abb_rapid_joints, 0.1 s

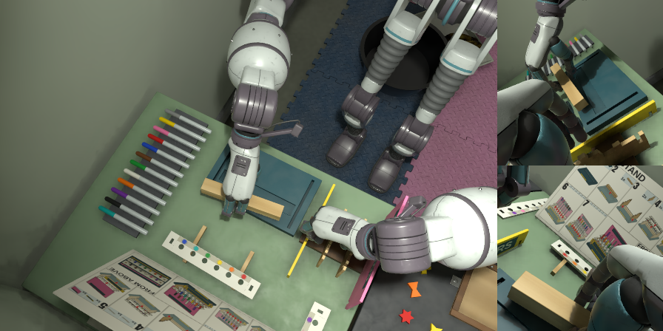R joints 28 27 -21 112 20 -71 14, 657 -171 73, 7 -1 -100, 96 27 7, 24, tips 22 36 153, 29 80 154, 5 80 154. L joints 49 26 -35 100 63 -87 -42, 633 56 125, -1 8 -100, -11 99 8, 33, tips 22 -31 153, 30 -85 155, 6 -85 154. Torso joints 525. Camera 927 47 1147, -30 -22 -93, -57 82 -1
T_ROB_R: MoveAbsJ [28.0,26.9,-21.4,112.1,19.7,-71.5,13.8], vmax, fine, tool0;
T_ROB_R: g_MoveTo 24.0;
T_ROB_R: Set_thumb [21.7,35.5,152.7];
T_ROB_R: Set_index [29.1,79.9,154.3];
T_ROB_R: Set_middle [5.5,80.1,154.3];
T_ROB_L: MoveAbsJ [48.9,25.8,-35.0,100.1,63.0,-87.3,-41.5], vmax, fine, tool0;
T_ROB_L: g_MoveTo 33.4;
T_ROB_L: Set_thumb [21.6,-31.2,153.3];
T_ROB_L: Set_index [29.7,-84.9,154.7];
T_ROB_L: Set_middle [6.0,-85.2,154.5];
Set_torso [524.9];

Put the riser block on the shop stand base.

T_ROB_R: MoveAbsJ [23.3,25.6,-20.3,118.1,12.6,-72.6,19.5], vmax, fine, tool0;
T_ROB_R: g_MoveTo 9.1;
T_ROB_R: Set_thumb [24.7,61.4,144.3];
T_ROB_R: Set_index [29.0,62.1,148.3];
T_ROB_R: Set_middle [5.9,72.3,151.4];
T_ROB_L: MoveAbsJ [48.9,25.8,-35.0,100.0,63.0,-87.3,-41.6], vmax, fine, tool0;
T_ROB_L: g_MoveTo 33.5;
T_ROB_L: Set_thumb [21.7,-30.9,153.3];
T_ROB_L: Set_index [29.7,-85.0,154.0];
T_ROB_L: Set_middle [6.0,-84.6,154.5];
